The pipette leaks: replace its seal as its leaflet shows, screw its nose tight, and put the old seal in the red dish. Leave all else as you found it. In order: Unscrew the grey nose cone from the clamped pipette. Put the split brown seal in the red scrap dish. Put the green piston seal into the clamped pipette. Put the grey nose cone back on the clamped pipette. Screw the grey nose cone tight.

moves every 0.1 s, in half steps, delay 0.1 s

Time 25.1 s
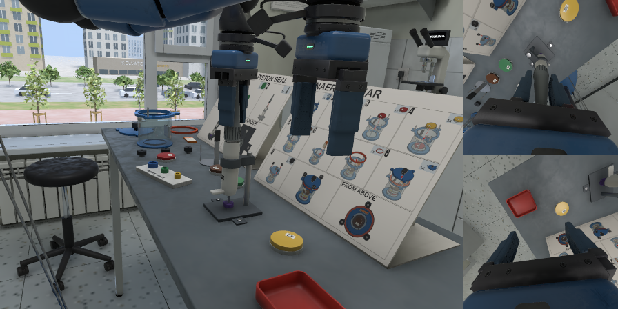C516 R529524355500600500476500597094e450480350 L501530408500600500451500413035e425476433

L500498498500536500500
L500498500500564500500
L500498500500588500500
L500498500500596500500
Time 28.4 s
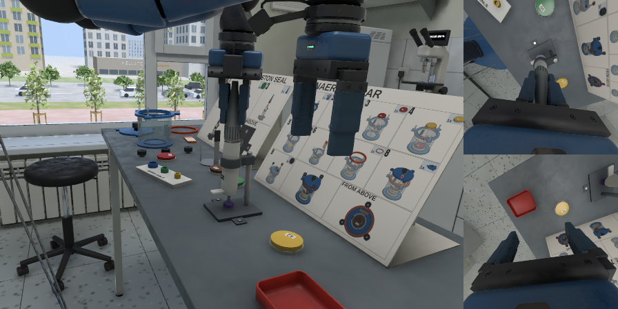C516 R529525355500600500476500597094e450480350 L502529408500600500599500484025e425476433

hold
L498500500500456500500
L498500500500414500500
L498500500500402500500
L498500500500402500500
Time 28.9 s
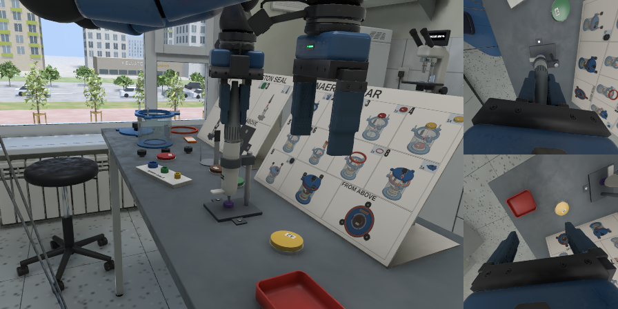C516 R529525355500600500476500597094e450480350 L501529408500600500597500525025e425476432

L498500500500402500500
L498500500500400500500
L498500500500400500500
L498500500500400500500
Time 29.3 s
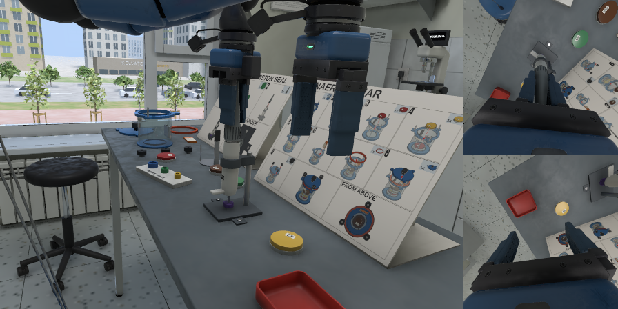C516 R529525355500600500476500597094e450480350 L501529408500600500553500585025e425476432

L498500500500400500500
L498500500500402500500
L498500500500402500500
L498500500500400500500
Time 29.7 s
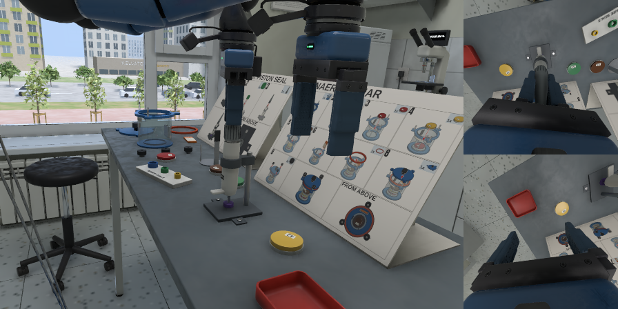C516 R529525355500600500476500597094e450480350 L501529408500600500480500598025e425476432

L498500500500400500500
L498500502500400500500
L498500502500400500500
L498500502500402500500
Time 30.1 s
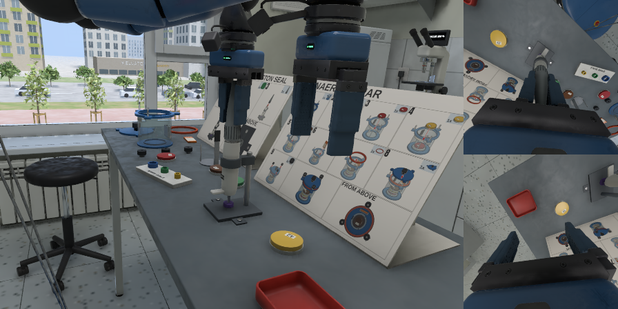C516 R529525354500600500476500597094e450480350 L501529408500600500417500556025e426476432

L498500502500402500500
L498500502500400500500
L498500502500400500500
L498500502500400500500
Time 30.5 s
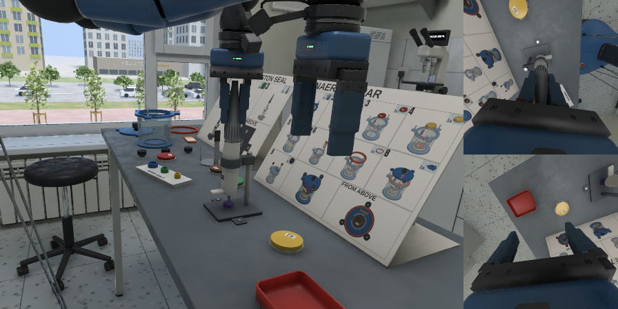C516 R529525354500600500476500597094e450480350 L502529408500600500401500484025e426476432

L498500502500400500500
L498500502500404500500
L498496500500426500500
L498492500500452500500
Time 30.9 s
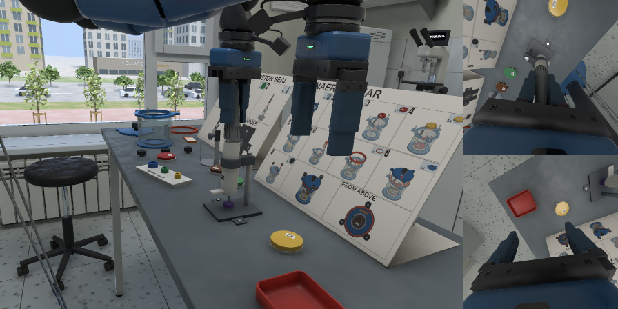C516 R529525355500600500476500597094e450480350 L501529408500600500437500422025e426476433

L498492500500476502500
hold
hold
hold
L498484500
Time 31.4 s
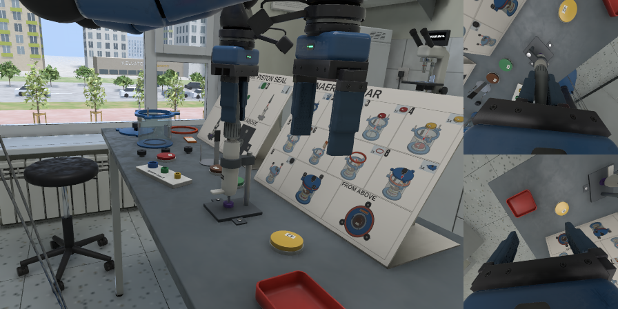C516 R529525355500600500476500597094e450480350 L501528408500600500450500413025e426476433

L498468500
L498454500
L498448502
L499448506502500498500
